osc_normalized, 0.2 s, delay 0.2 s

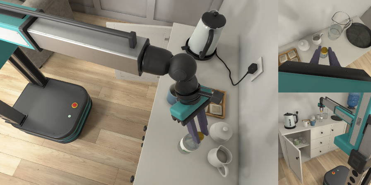R 1010 -180 1025, 47 -33 -82, -58 -82 0, 31. Camera 840 -374 1612, -10 45 -89, 97 26 2

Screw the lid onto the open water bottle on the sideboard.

[-0.003, 0.000, 0.017, -0.002, -0.009, -0.221, 0.67]
